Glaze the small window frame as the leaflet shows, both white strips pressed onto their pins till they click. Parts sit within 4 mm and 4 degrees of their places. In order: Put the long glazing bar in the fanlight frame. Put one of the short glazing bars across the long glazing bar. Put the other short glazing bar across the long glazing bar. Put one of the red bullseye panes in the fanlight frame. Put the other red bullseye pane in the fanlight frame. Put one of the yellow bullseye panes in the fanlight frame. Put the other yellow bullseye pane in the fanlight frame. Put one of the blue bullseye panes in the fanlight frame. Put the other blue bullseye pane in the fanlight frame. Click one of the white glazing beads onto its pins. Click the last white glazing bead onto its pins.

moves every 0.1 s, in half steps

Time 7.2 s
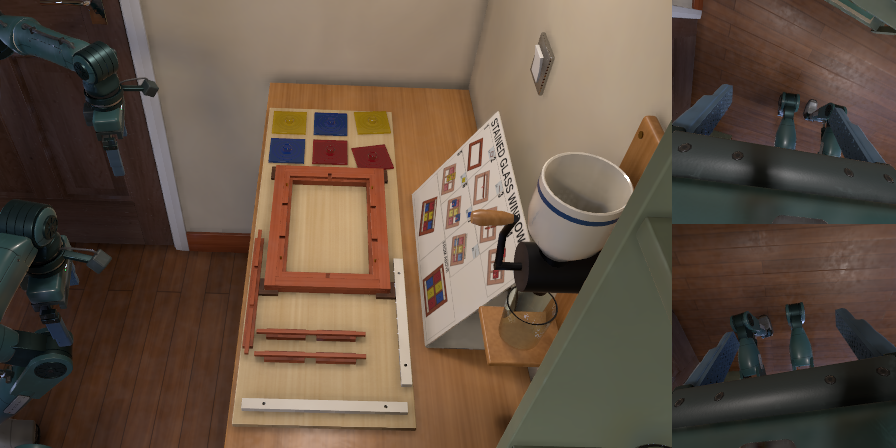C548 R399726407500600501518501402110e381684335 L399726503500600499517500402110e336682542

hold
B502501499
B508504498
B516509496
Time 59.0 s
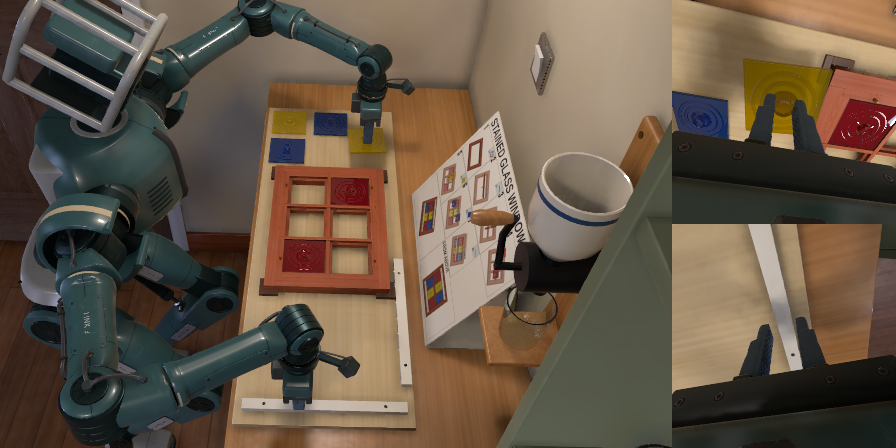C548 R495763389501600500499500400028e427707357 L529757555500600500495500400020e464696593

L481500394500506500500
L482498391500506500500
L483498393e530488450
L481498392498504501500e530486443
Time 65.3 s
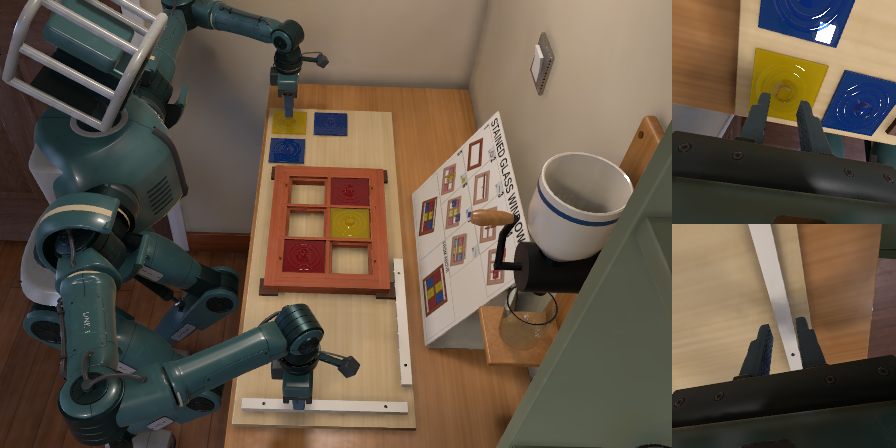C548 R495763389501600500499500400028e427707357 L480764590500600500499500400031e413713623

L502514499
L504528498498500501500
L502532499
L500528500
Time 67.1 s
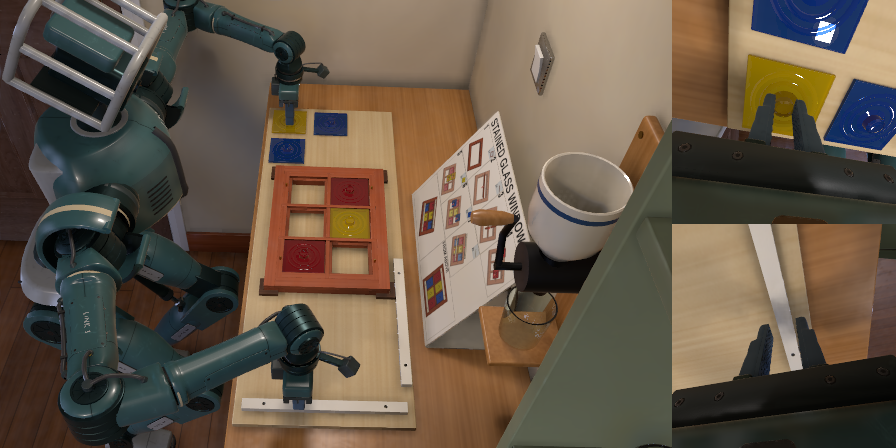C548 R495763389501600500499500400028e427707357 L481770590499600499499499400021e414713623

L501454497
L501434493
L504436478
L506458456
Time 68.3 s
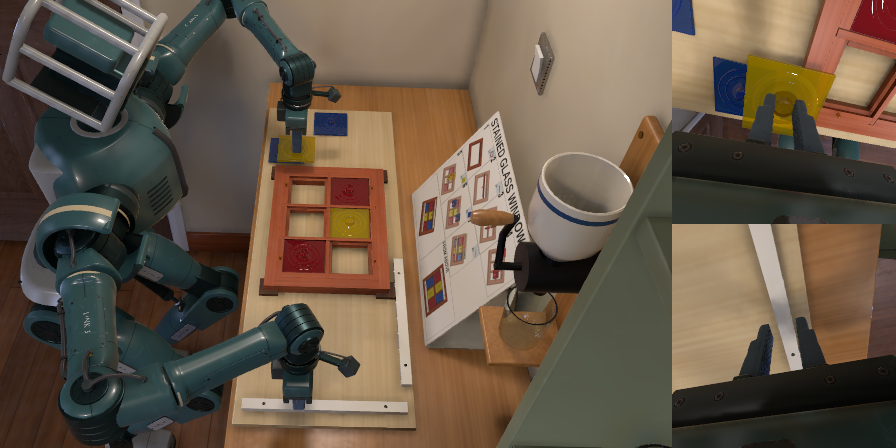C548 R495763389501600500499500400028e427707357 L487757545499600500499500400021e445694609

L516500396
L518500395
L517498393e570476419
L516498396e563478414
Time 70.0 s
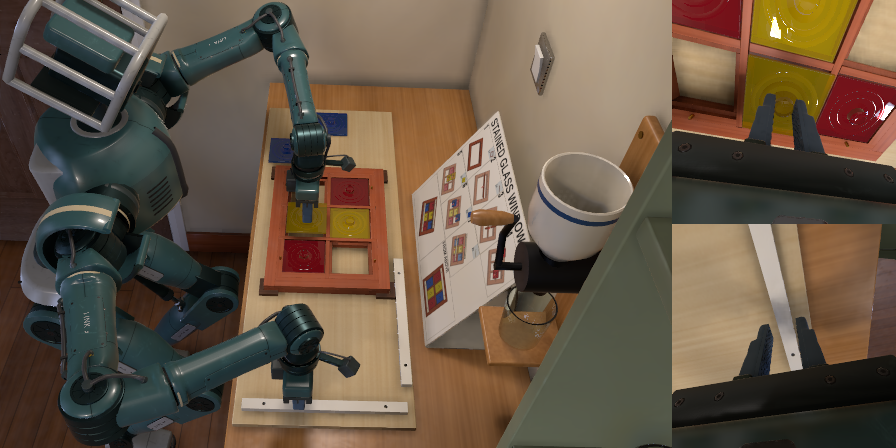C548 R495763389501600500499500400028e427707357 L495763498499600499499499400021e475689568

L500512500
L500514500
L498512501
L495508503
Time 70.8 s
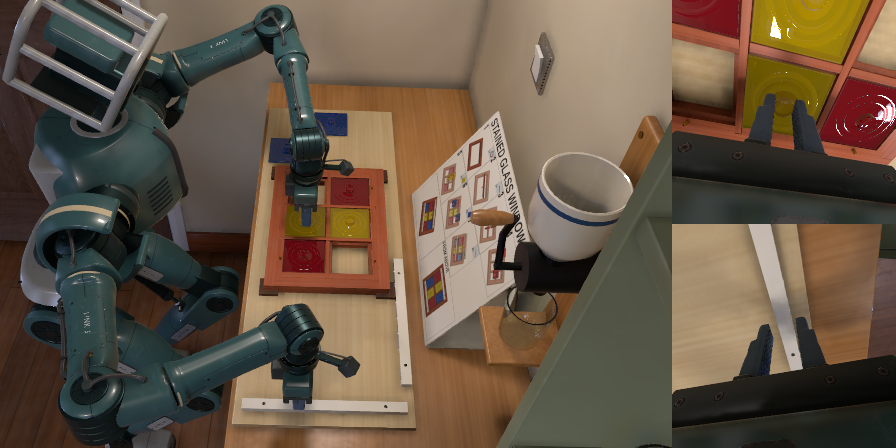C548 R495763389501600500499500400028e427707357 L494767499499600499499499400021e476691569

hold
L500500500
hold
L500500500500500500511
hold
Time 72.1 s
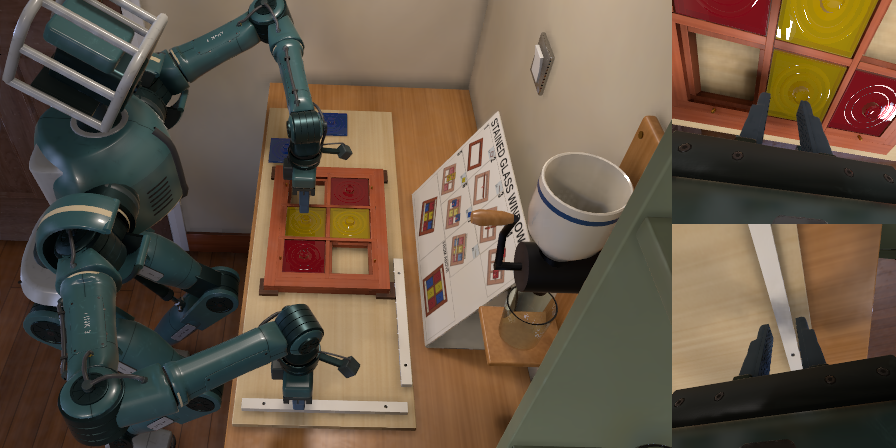C548 R495763389501600500499500400028e427707357 L492760506499600499499499400032e473688574

L481492587
L480500597
L480502597
L478502598
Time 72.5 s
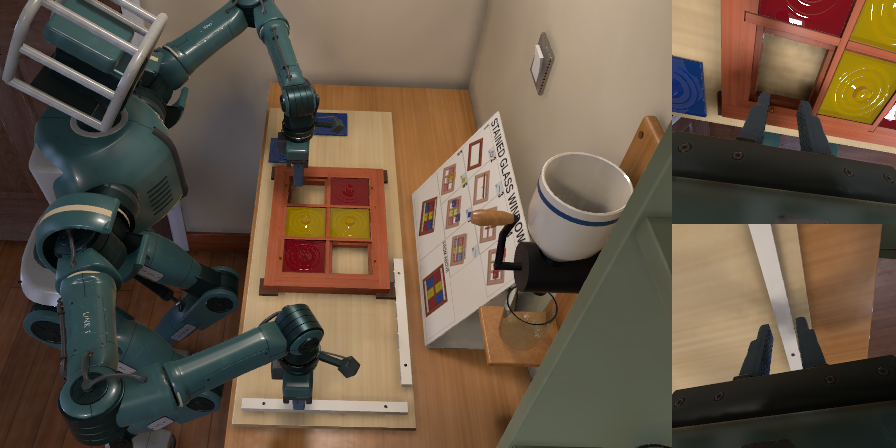C548 R495763389501600500499500400028e427707357 L488759526499600499499499400032e462689592

L478500598502500499500e429516579
L478500598e424518573
L478500598e421526565
L480500597e419534560
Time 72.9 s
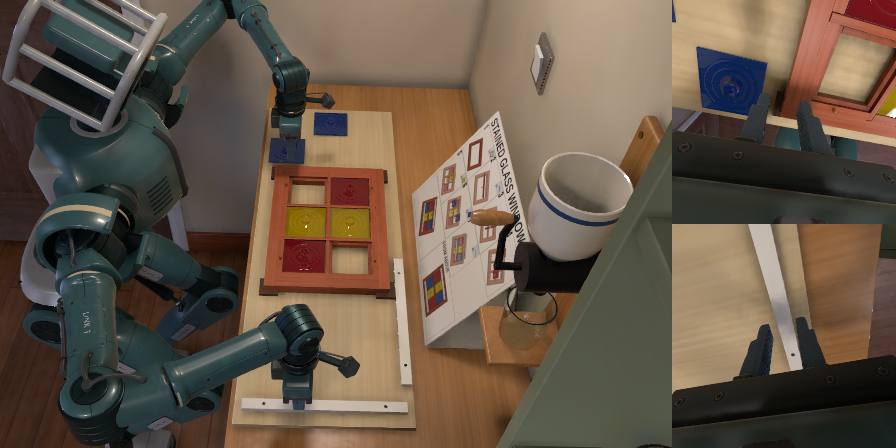C548 R494763389501600500499500400028e427707357 L484759544500600499499499400032e446694609

L480502593e419536553
L484504575
L487508555
R500502500 L495514532
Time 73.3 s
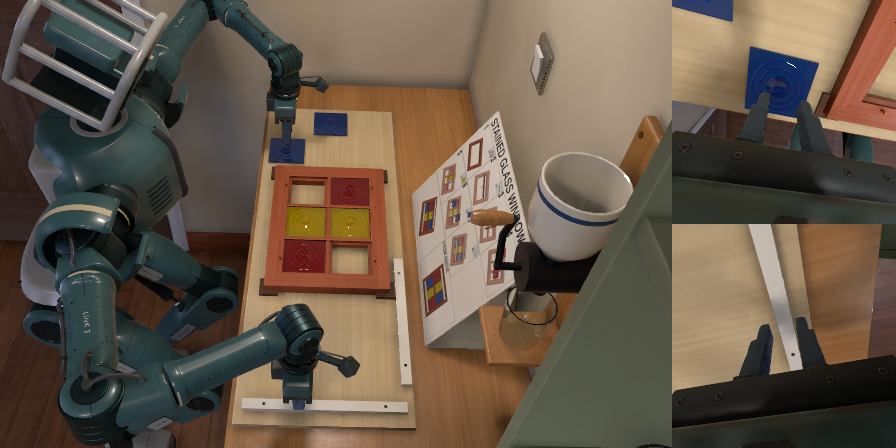C548 R495763389501600500499500400028e427707357 L480761561500600499499499400032e431701617

L499520514
L502516504
L500508500
hold
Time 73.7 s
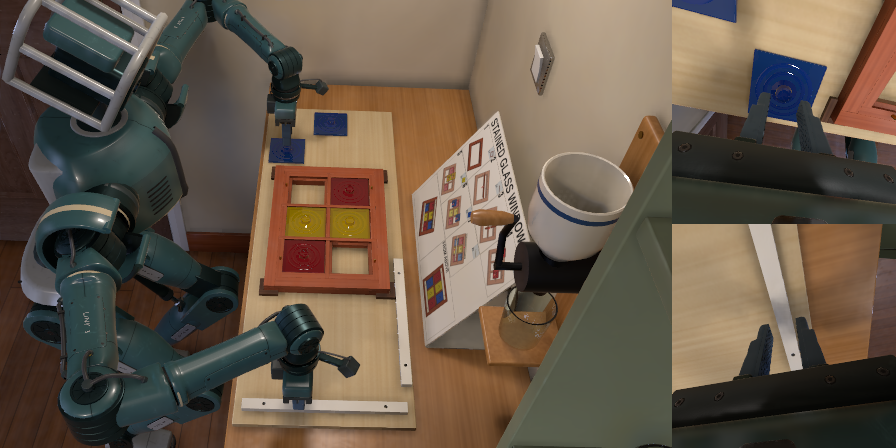C548 R494763389501600500499500400028e427707357 L480763562500600499499499400032e430703618

hold
hold
L500514500
L501528502
L501534502
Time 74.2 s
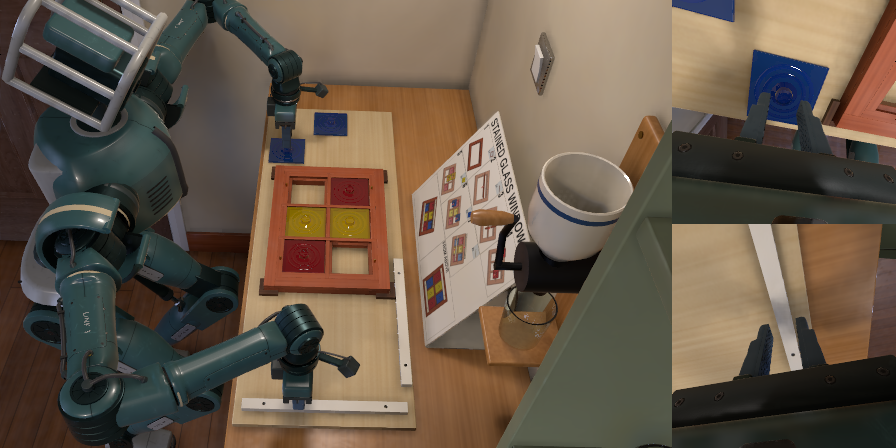C548 R494763389501600500499500400028e427707357 L480766562500600500499500400032e431703618

L500530500
L502522499
L500514500
L500506500
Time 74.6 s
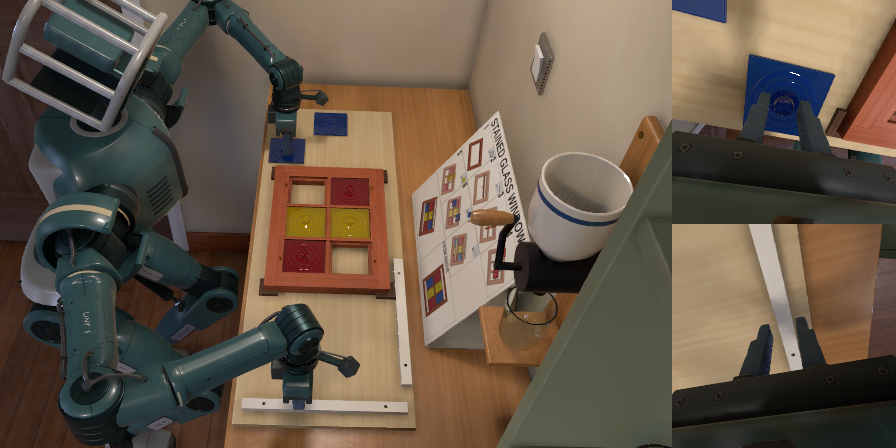C548 R495763389501600500499500400028e427707357 L480771562500600500499500400032e431705618

hold
hold
L500500500500500500468
hold
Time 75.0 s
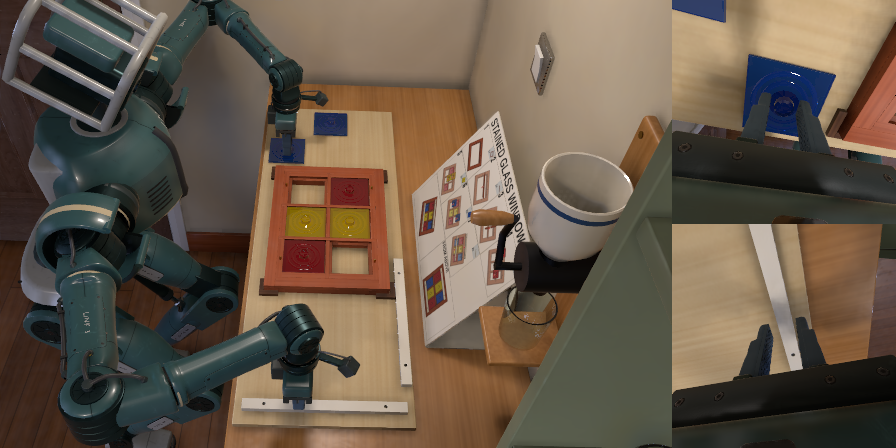C548 R495763389501600500499500400028e427707357 L480771562500600500499500400025e431705618

hold
hold
hold
hold
L500492500
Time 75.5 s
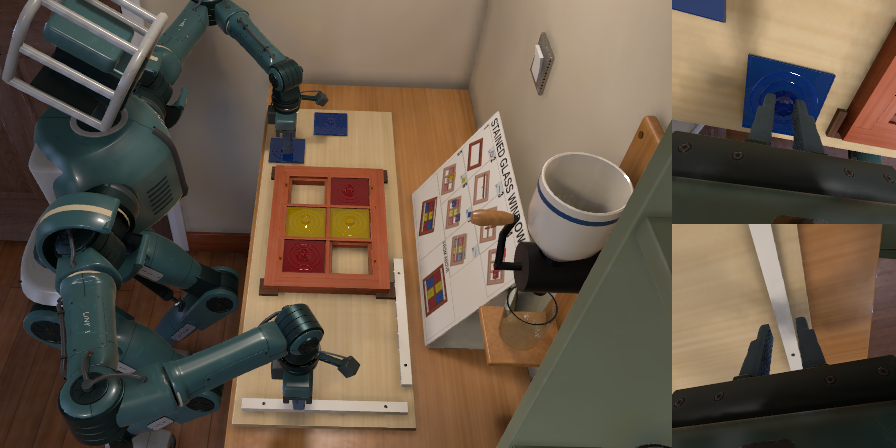C548 R495763389501600500499500400028e427707357 L480771562500600500499500400021e431705618

L500476500
L501454497
L502434495
L507436483e511470492
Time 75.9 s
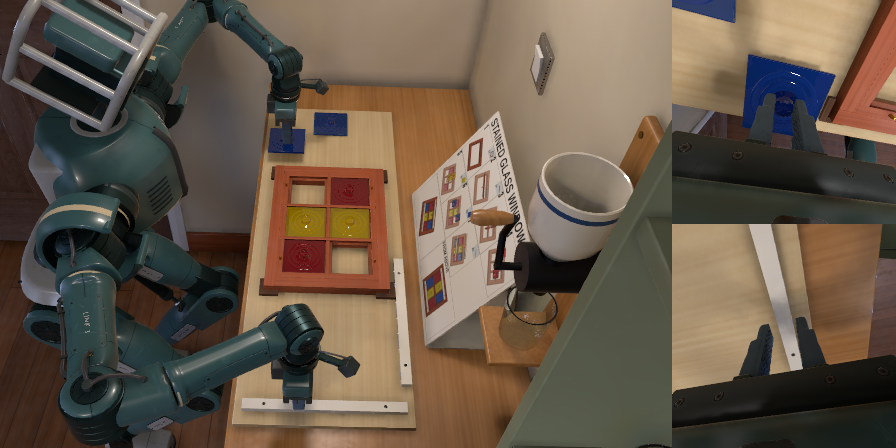C548 R495763389501600500499500400028e427707357 L481761561500600499499499400021e431703618

L512458464
L521482443
L527496424
L533498414
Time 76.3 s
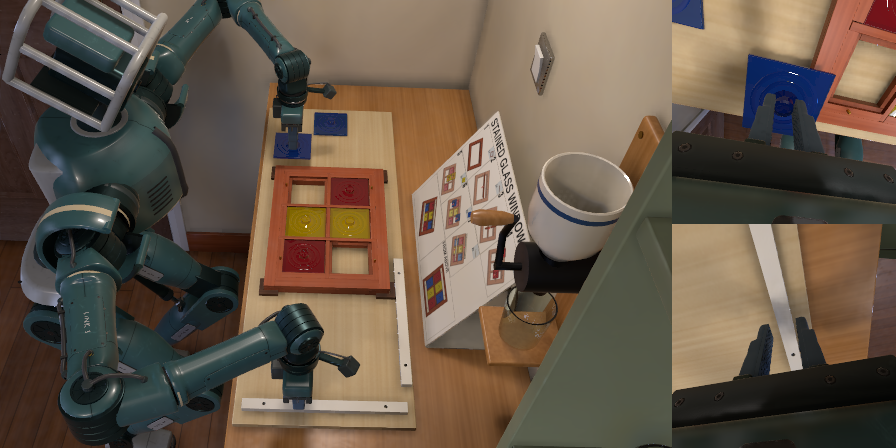C548 R495763389501600500499500400028e427707357 L485757548499600500499500400021e442696612

L533500409e579466437
L533500409e573468433
L532500412e567474430
L527504424
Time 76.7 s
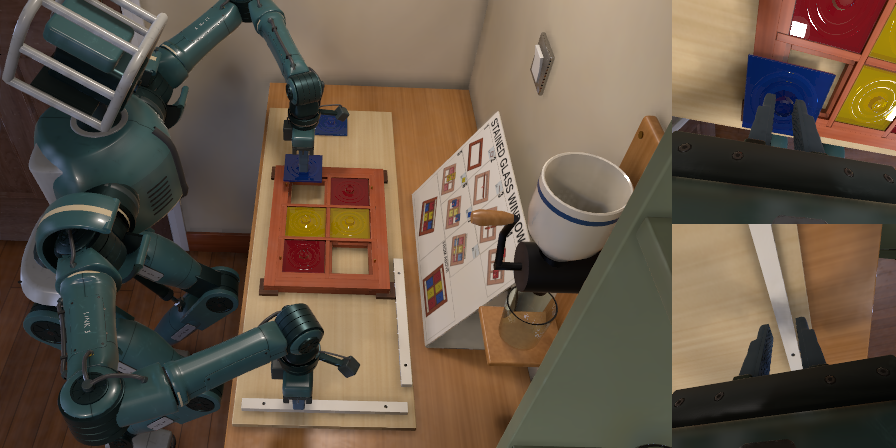C548 R495763389501600500499500400028e427707357 L492757530499600500499500400021e458689597

L521514441
L514522463
L508524482
L503520494
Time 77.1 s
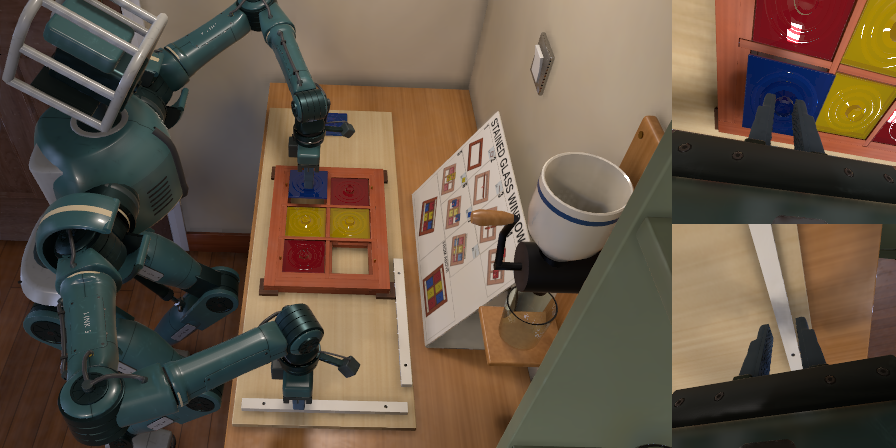C548 R495763389501600500499500400028e427707357 L495761523499600500499500400021e465690589

L500510500
L500504500
hold
hold
hold
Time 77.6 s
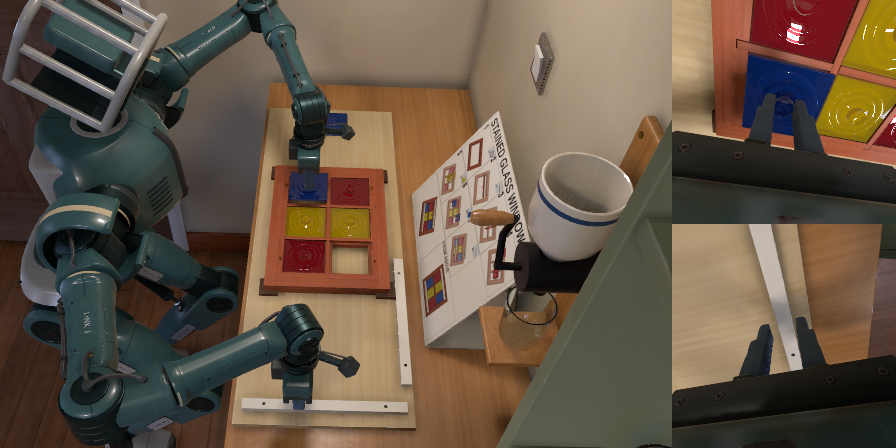C548 R495763389501600500499500400028e427707357 L495763522500600500499500400021e465690589

L498506501
L498512501
L499514503
L501510502
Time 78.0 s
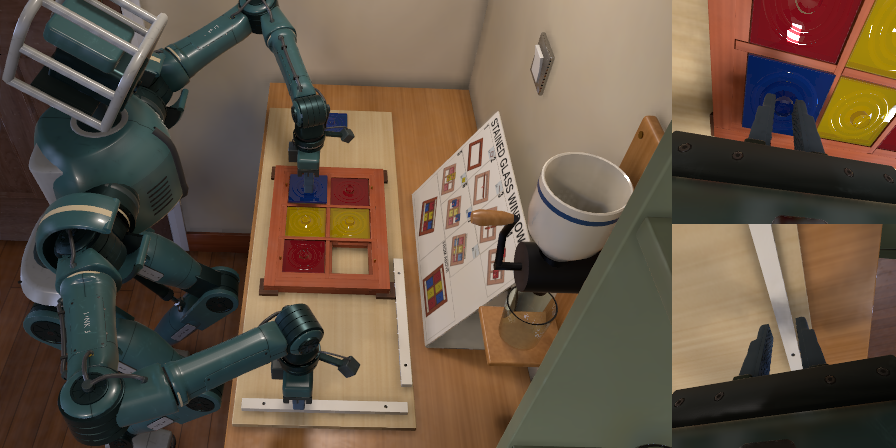C548 R495763389501600500499500400028e427707357 L495765523500600500499500400021e465691589

L497506504
L494506506
L495508503
L500510500
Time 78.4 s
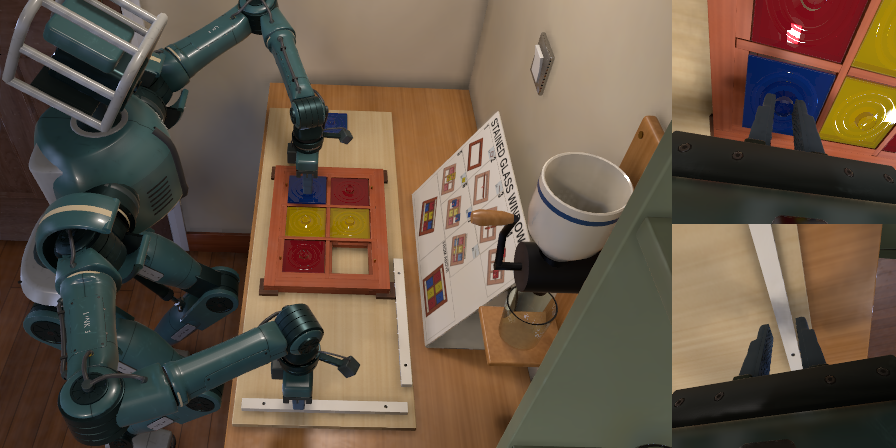C548 R495763389501600500499500400028e427707357 L494767523500600500499500400021e465692590

L502506499
L502502499
hold
hold
L500502500500500500511
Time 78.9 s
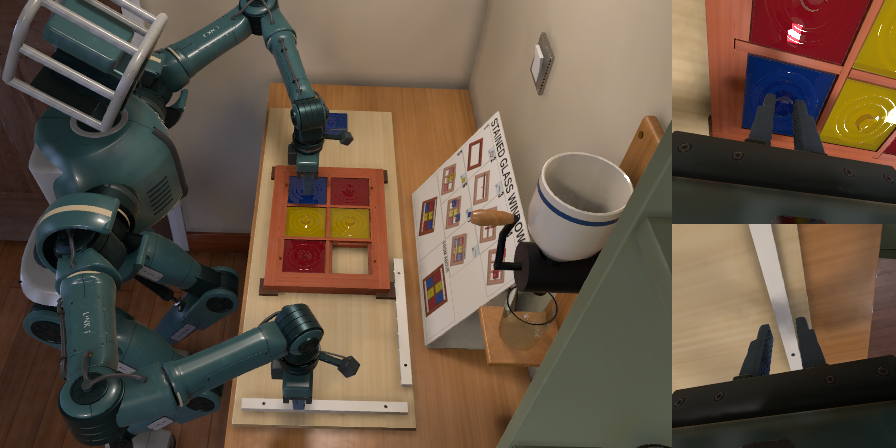C548 R494763389501600500499500400028e427707357 L494768523500600500499500400021e465693590

hold
hold
hold
L500490500
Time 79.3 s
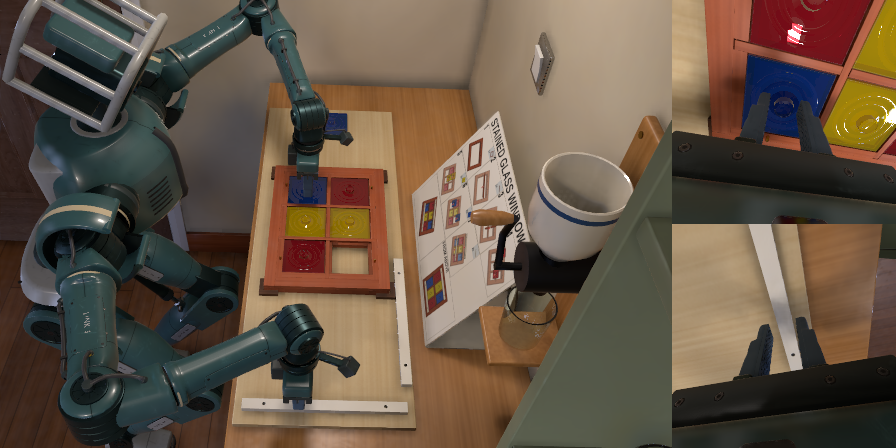C548 R494763389501600500499500400028e427707357 L494768523499600500499500400032e466693590

L502474504
L503464519
L507462539e473486526
L511470562e463496541
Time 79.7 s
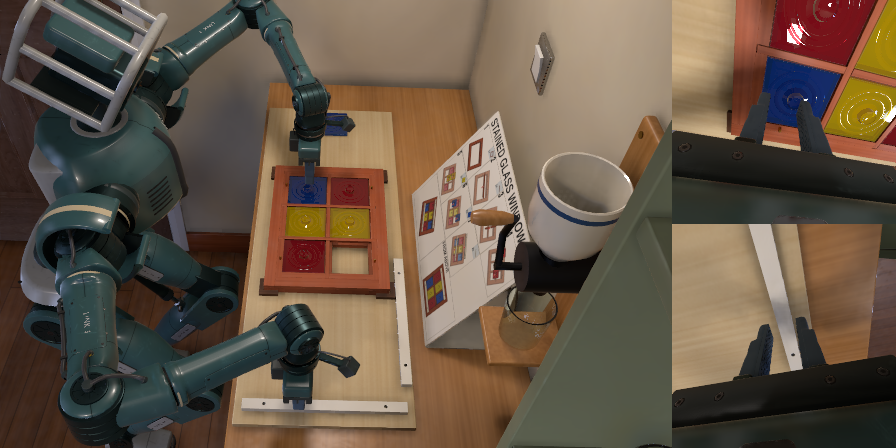C548 R495763389501600500499500400028e427707357 L496760529500600500499500400032e462690593

L515484583e453508552
L518498597e450516554
L521502602e450518550
L521500602
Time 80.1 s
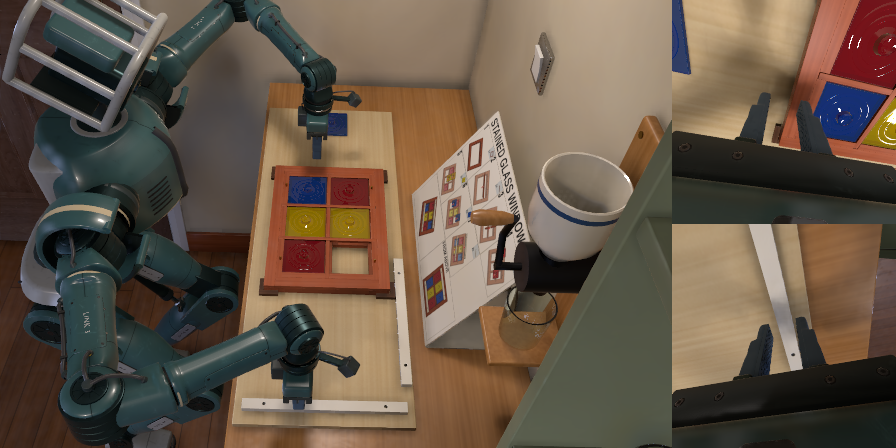C548 R495763389501600500499500400028e427707357 L499760547500600499499499400032e452693604

L521500602
L520500600
L518500601
L518500601e466510521
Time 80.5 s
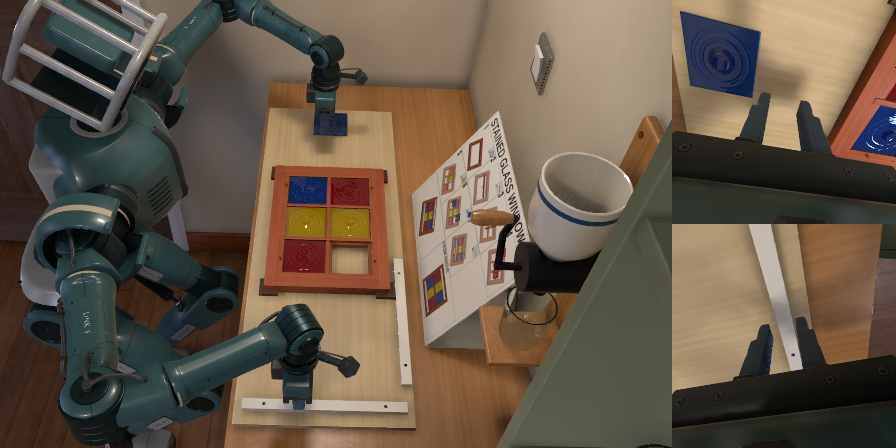C548 R494763389501600500499500400028e427707357 L504760571500600499499499400032e442698612

L520500600
L517502586
L514506568
L509512545
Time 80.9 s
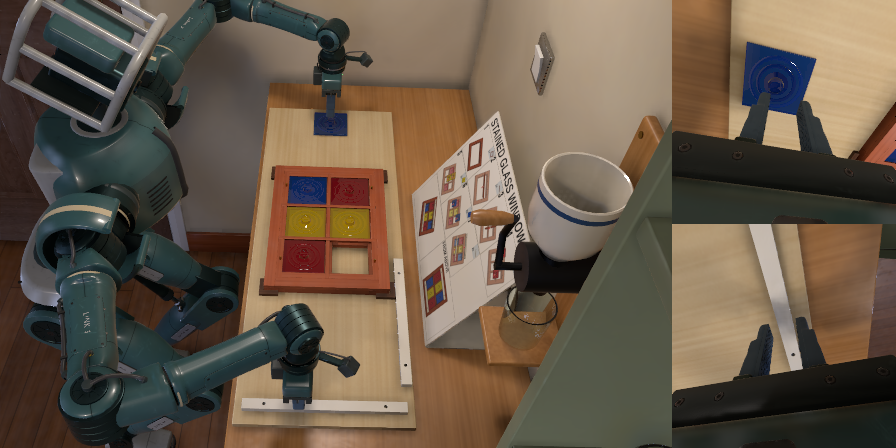C548 R494763389501600500499500400028e427707357 L507760588500600499499499400032e437701615

L505518522
L502518508
L501512502
L500506500
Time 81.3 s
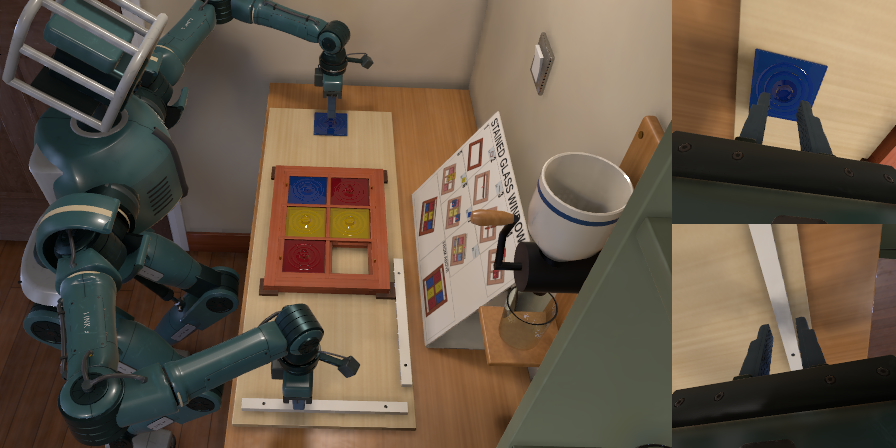C548 R495763389501600500499500400028e427707357 L508763590500600500499500400032e437702615

hold
hold
hold
L502512499
L502526499
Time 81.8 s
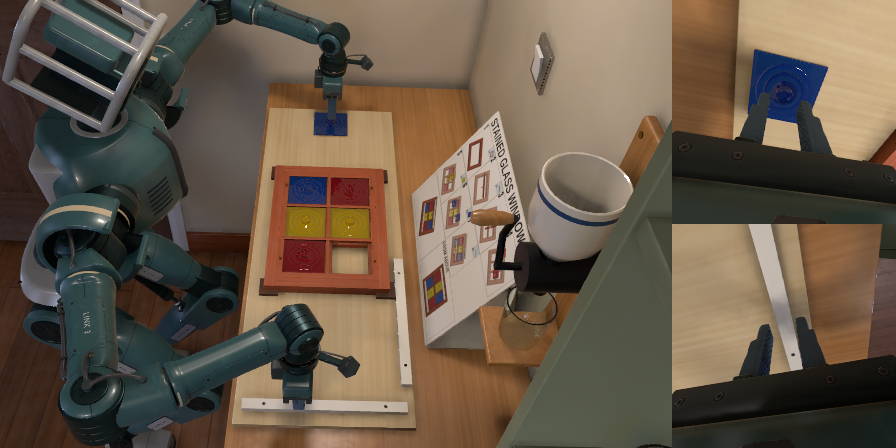C548 R494763389501600500499500400028e427707357 L508765590500600500499500400032e437702615

L500534500
L500530500
L500522500
L500514500
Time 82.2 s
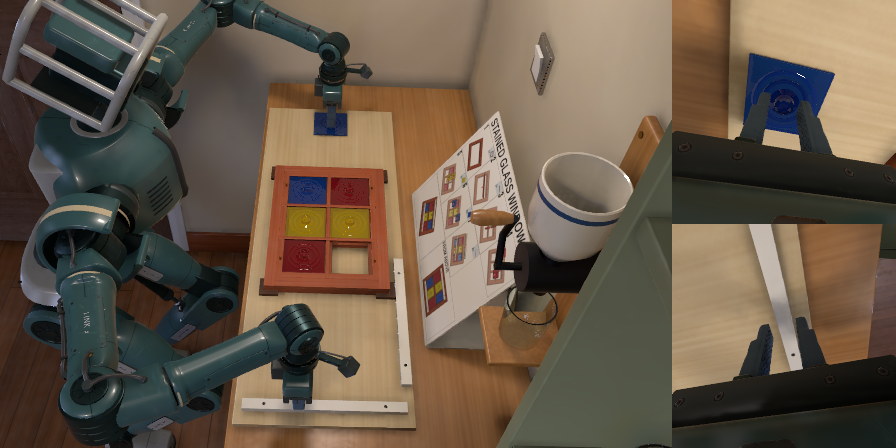C548 R495763389501600500499500400028e427707357 L508771590500600500499500400032e438704615

L500506500
hold
hold
L500500500500500500468
hold
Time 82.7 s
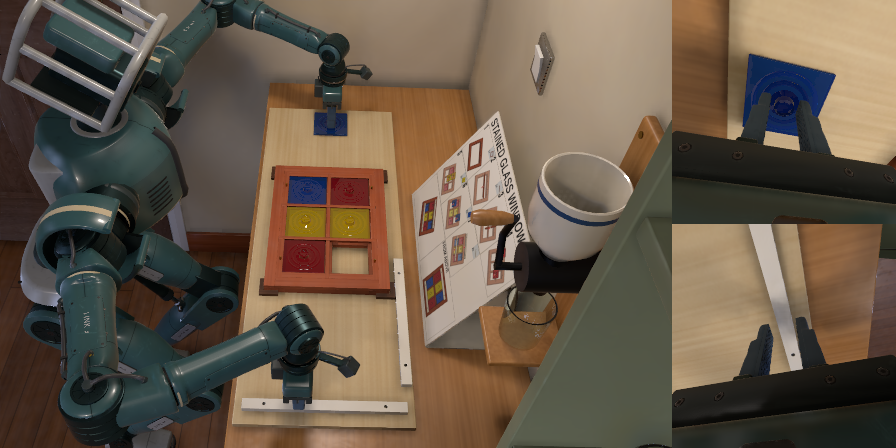C548 R495763389501600500499500400028e427707357 L508772590500600500499500400025e438704615

hold
hold
hold
hold
L500492500
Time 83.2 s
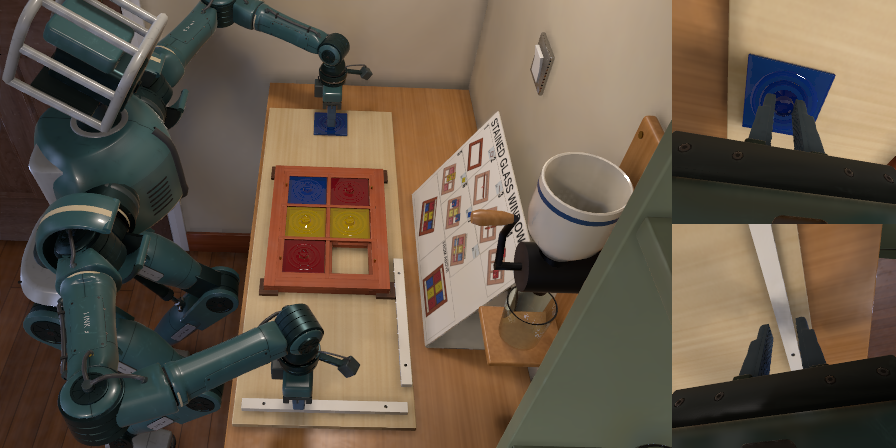C548 R495763389501600500499500400028e427707357 L508771590500600500499500400020e438704615

L500476500
L501454497
L501434493e498474496
L501436477e507472492
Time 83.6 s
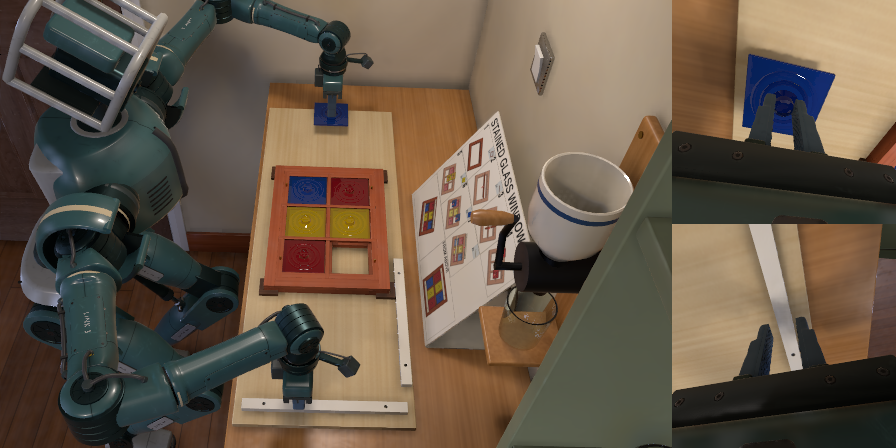C548 R495763389501600500499500400028e427707357 L508761589500600500499500400020e437702615

L504458452
L508482427
L510494408
L510498397
